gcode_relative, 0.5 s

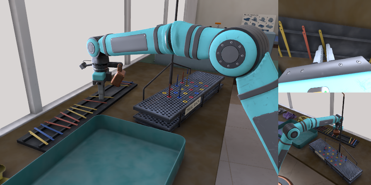R 952 78 27, 0 0 -100, 66 -75 0, 12. Base. Camera 189 600 438, 65 -65 -39, -70 -72 2

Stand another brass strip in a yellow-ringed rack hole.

G91 G1 X-2.6 Y-1.5 Z17.6 A1.4 B-1.5 C-0.4 S13.6
